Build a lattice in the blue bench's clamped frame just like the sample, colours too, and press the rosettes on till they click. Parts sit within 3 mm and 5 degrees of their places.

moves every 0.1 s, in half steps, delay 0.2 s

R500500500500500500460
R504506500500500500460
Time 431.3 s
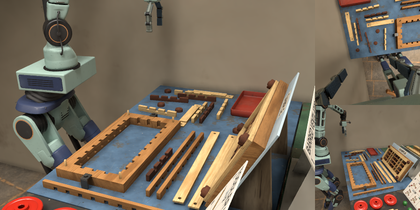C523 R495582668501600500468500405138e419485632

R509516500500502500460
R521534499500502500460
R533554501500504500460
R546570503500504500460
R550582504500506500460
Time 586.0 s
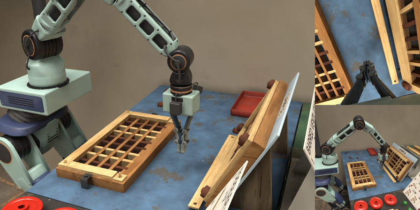C523 R514642506500600500589500454000e450515527

R574500505500496500500
R593504508500496500500
R594510506498496499500
R574524505
R546538503
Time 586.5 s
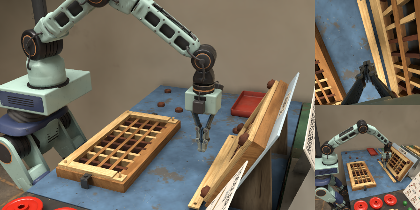C523 R534643507500600500590500457000e462528528

R521538502
R506530501
R500518500
hold
R500502500
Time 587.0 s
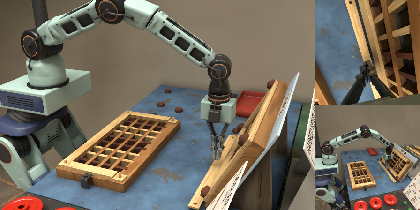C523 R540651508500600499591500458000e467537529

hold
hold
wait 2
R500510500
R500520500
R500522500
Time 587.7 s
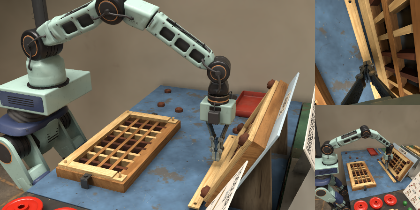C523 R540652508501600499590499457000e467537528

R500518500
R500512500
R500508500
R500508500
R500508500
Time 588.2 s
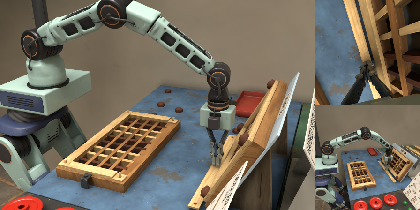C523 R540657508501600499591499457000e468540528

R492504503
R485502508
R479504509
R482502509
R489494503
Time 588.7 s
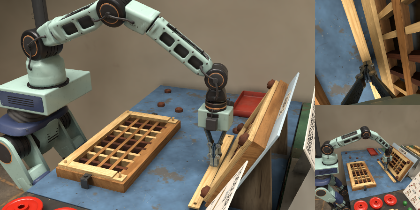C523 R538657509501600499591499457000e467538528

R496488500500498500539
R495484488
R491486477
R486486466
R481484459
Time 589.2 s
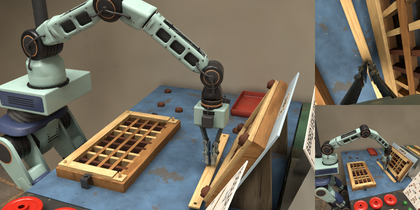C523 R535654506501600499591499458025e465535527

R477482457
R479482458
R485486468
R490490477
R494494486
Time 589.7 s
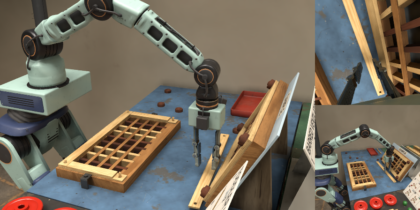C523 R530650496501600499591499458039e460532522

hold
R499500497
hold
hold
hold
hold
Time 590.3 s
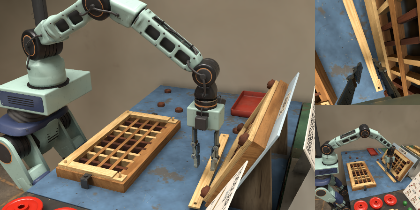C523 R529649494501600499591499458039e460532522

R497498510
R496494521
R503494538500498500500
R510496550500496500500
R523498546500494500500
R532500535
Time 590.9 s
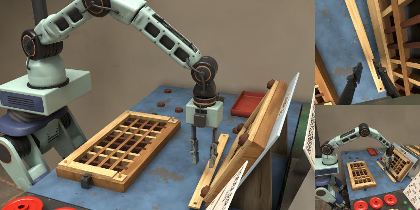C523 R529648500501600499591499459039e460529525

R529504517502498501500
R520504508
R510504503500498500500
R504504502
hold
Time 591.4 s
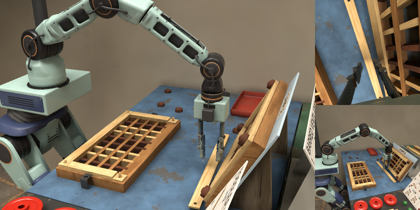C523 R536649507500600500592500462039e464533527

hold
hold
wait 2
R500498509500498500500
R501498516500496500500
R502506514
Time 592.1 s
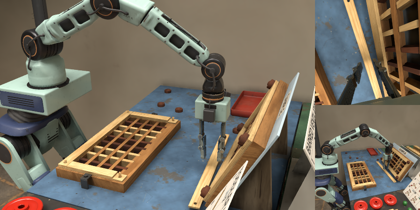C523 R536649507500600499593499463039e464532528

R502516505500498500500
R502516501
R500510500
hold
R500500500
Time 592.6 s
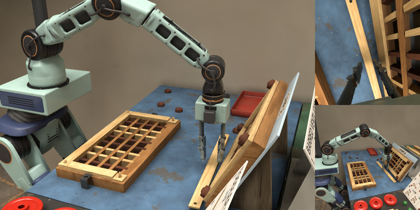C523 R536652509500600499593499464039e465534528

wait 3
R500510500
R500520500
R500522500
R500518500
R500514500
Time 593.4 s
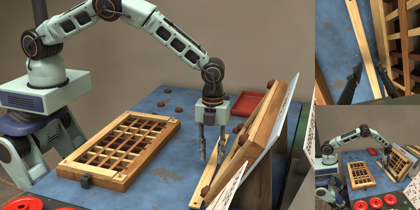C523 R536655509501600499593499464039e466535528

R500510500
R499508502
R499510502
R499510502
R499508502
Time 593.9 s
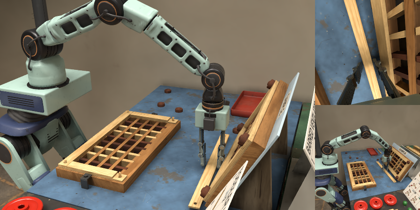C523 R536658509501600499593499464039e467537528

hold
hold
R500500500500500500461
hold
hold
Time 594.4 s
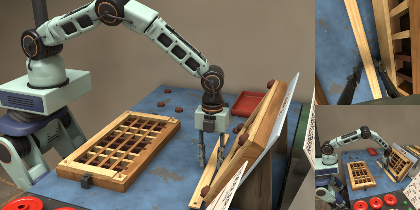C523 R536659510501600499593499464039e467538528

hold
hold
hold
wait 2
R494488503
R488472505
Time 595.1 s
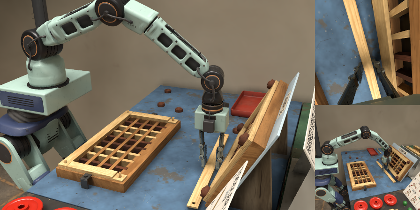C523 R536659510501600499593499464031e467538528

R492444503
R489424503
R469424516
R445438528501502503500
R424464537501504503500
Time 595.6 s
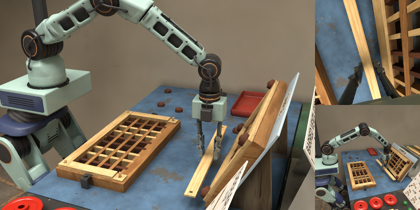C523 R533646511501600499593499464031e460525530

R412488544502504501500
R404498549502504501500
R404498549501504503500
R405500548501504503500
R409500545502504501500
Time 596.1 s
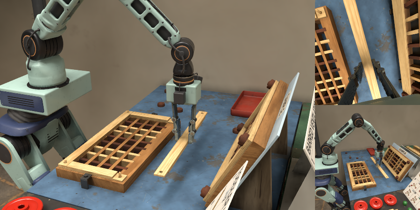C523 R511640523501600500592499461031e447507536

R418502541502504501500
R432506535
R458514521501502503500
R481518510
R494514503
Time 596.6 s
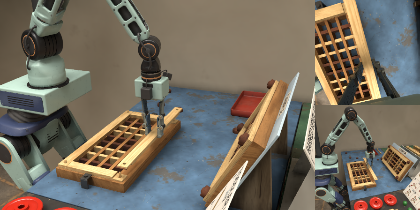C523 R489641534501600500591499458031e439499542

R497508501
R500504500
hold
hold
hold
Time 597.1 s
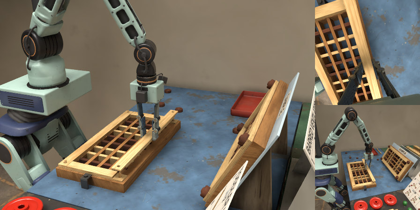C523 R487644534500600500591500458031e440500541

hold
R501504498
R501510498
R501512498
R501510498
R500508500
R500508500
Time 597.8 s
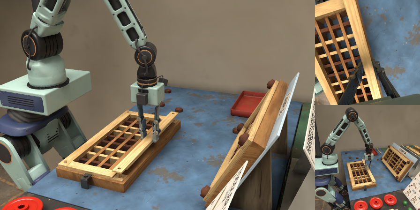C523 R488646534500600500591500458031e442501540

R500506500
R500504500
R499502502
R499502502
R500504500
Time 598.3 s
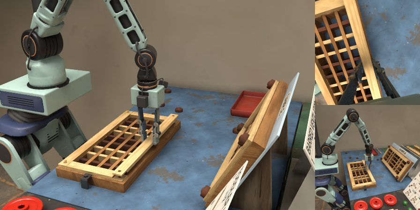C523 R488648534500600500591500458031e443502540

R503504499
R504504497
R503506499
R503508499
R503512499
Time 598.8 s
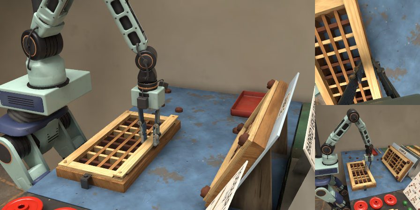C523 R488649534500600500591500458031e444503539

R503512499
R501510498
R501506498
hold
hold
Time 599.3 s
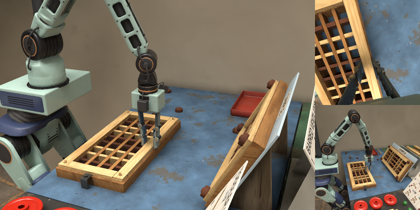C523 R488651534500600500591500458031e446504539

R501496498
R501490498
R502488496
R503494495
R503502495
R504508497
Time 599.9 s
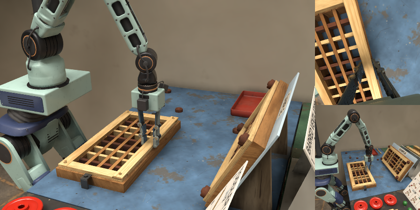C523 R488650534500600500591500458031e445504539

R503512499
R503510499
R501506498
hold
hold
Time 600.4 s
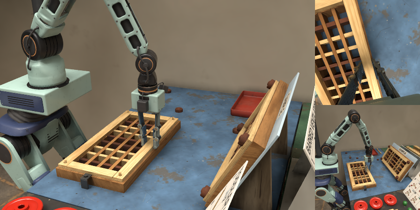C523 R488651534500600500591500458031e446504539

R503506499500500500510
hold
hold
hold
R497494501
R497482501
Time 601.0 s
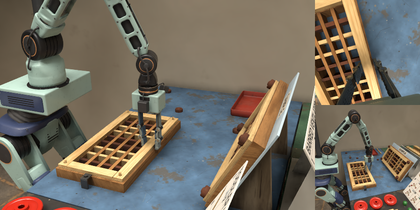C523 R488652534500600500591500458041e446505539

R504466513500504500503
R514452539500512500500
R521458567500520500500
R528480589500528500500
R532496598499532502500
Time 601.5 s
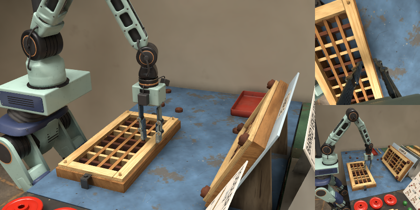C523 R490643539501600500588499452044e442499546

R535500602500534500500
R534500603500534500500
R534500603500534500500
R533500601500534500500
R533502601502534501500
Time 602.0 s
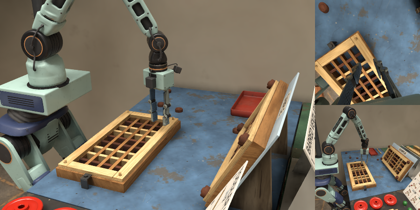C523 R500642570500600499567499425044e450500564

R534502603503534499500
R535500602501532498500
R534500603500534500500
R535500602500534500500
R535500602501534498500
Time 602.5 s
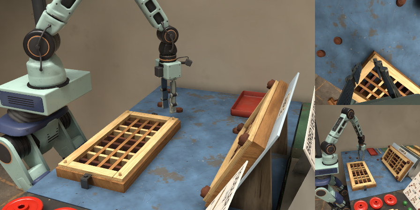C523 R508642595500600500543500410044e456505581

R534500603501534498500
R531510593500530500500
R526526572500524500500
R516534547501514498500
R506532519501506498500
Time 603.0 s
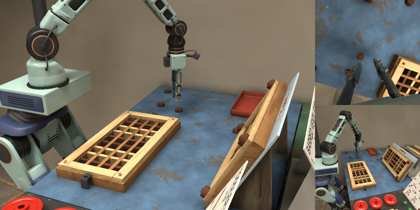C523 R517644622500600499513499401044e461514598

R501524503
R501516498
hold
hold
R500500500
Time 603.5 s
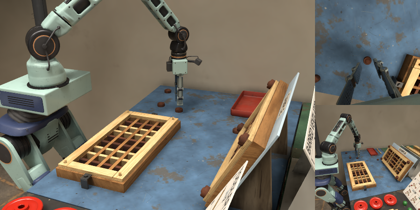C523 R519650626500600499508499400044e463518600

hold
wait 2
R500508500
R500518500
R500528500
R498530499
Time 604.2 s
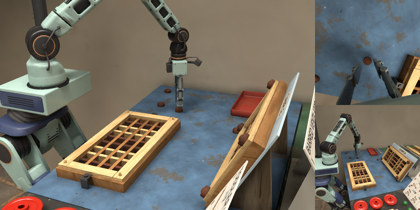C523 R519652626500600500508500400044e464519600

R500526500
R500518500
R500510500
R498506499
hold
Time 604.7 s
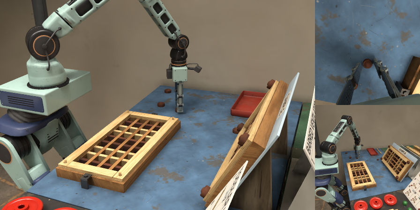C523 R519658626500600500509499400044e466522601

hold
R500500500500500500460
R500500500500500500460
R501500503500500500460
R499500502500500500467
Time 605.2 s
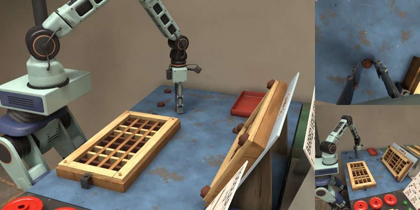C523 R518659626500600500509499400032e466522601

R500500500
hold
hold
hold
R500488500
R500474500
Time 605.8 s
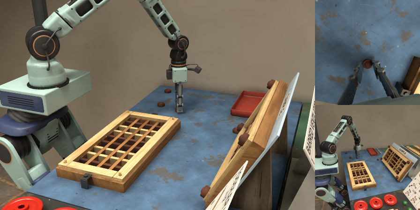C523 R519659626500600500508499400032e467522602

R500450500
R499432497
R496426478
R491434452
R486458427
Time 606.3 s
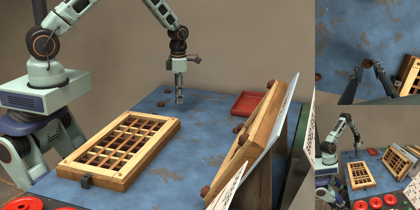C523 R518645624501600499508499400032e460513598

R483484412
R483500408
R482502405
R482500405
R481500407
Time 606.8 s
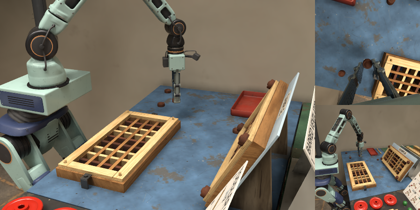C523 R513639598501600500508500400032e456505585

R486504423
R488510440
R493514465
R497518485
R500514496
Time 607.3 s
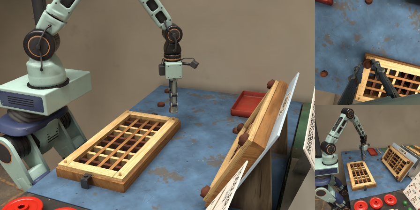C523 R510642582500600500509500400032e455503575

R500508500
hold
hold
hold
hold
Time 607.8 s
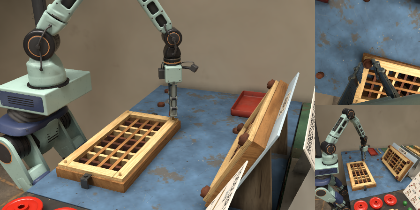C523 R510643582500600499508499400032e456504576

hold
R501504498
R501508498
R500510500
R500508500
R500506500
R500508500
R500510500
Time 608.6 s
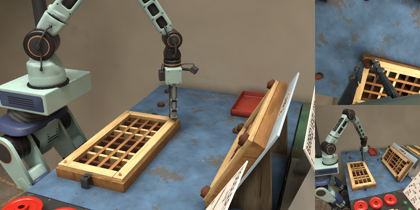C523 R510645581500600499508499400032e457505576

R500512500
hold
R501506498500500500512
hold
hold
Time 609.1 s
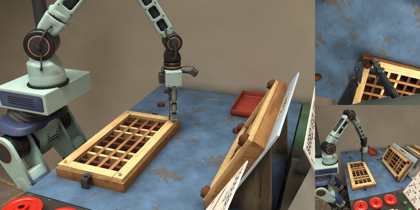C523 R510647582500600500509499400032e459506576

hold
R499496502
R498482499
R500470496
R502476479
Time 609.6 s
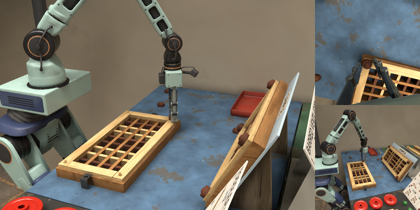C523 R510647581500600499508499400044e458506575

R504490466
R502502470
R500508482
R501514494
R501518498
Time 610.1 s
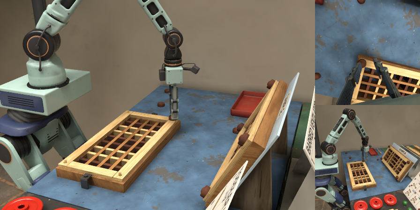C523 R510643575500600500508500400044e456504572

R501522498
R501524498
R501524498
R500520496
R501506494496502500500
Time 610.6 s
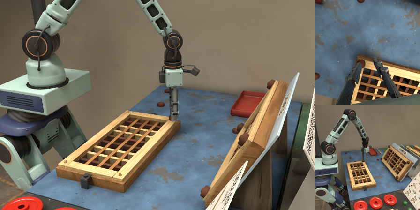C523 R510645576500600502509502400044e457505571

R500490496
R500488518
R497494541
R498512535
R499526515
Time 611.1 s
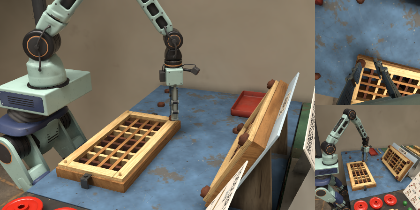C523 R510643579500600500508500400044e456504574

R500522504
R500512500
R500506500
hold
hold
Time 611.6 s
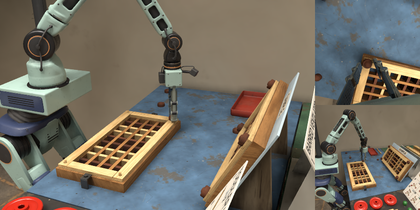C523 R510647581500600500508500400044e459506575

R500500500500500500460
R500500500500500500460
R500500500500500500460
R500500500500500500464
R499500497
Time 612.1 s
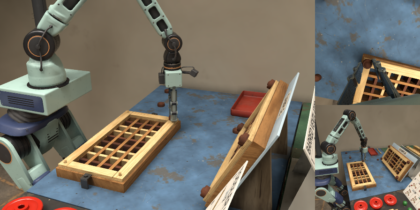C523 R510648582500600500508500400032e459506576

hold
hold
R499498497
R499496497
R499494497
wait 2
R499498497
R499500497500500500512
hold
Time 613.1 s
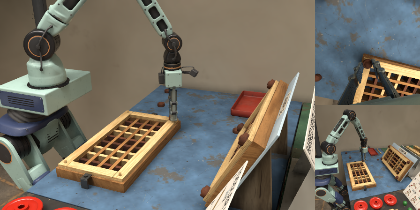C523 R510648582500600500508500400032e459506575

hold
hold
R501498503
R502486505
R500476513
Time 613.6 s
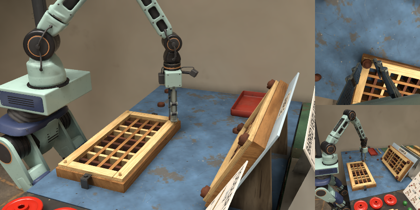C523 R510647581500600500508500400044e459506575

R499476540
R499482567
R499488589
R499496597
R499502601
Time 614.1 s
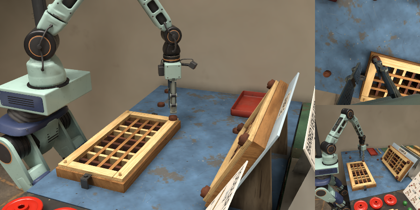C523 R510642598501600500508500400044e455504582

R499502601
R498500603
R499500601
R499500601
R499500601
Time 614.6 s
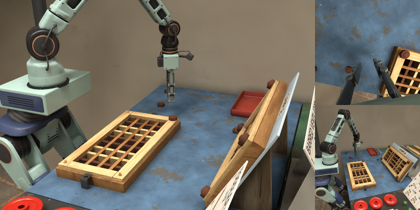C523 R510642623500600500508500400044e456508597

R499500601
R499500601
R499500601
R500500604
R499502601
